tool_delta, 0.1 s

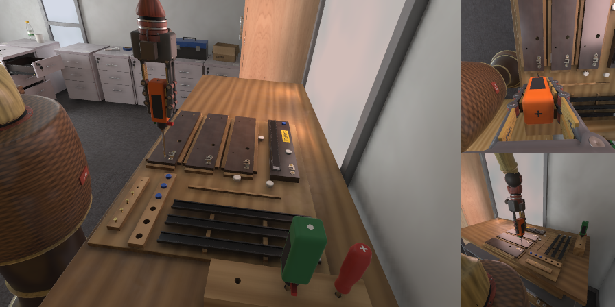R -169 269 610, 0 100 -2, 99 0 -10, 41. Base. Camera 487, 3 55 83, 100 -6 0

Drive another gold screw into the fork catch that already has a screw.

R518506511500502500479 B500500500
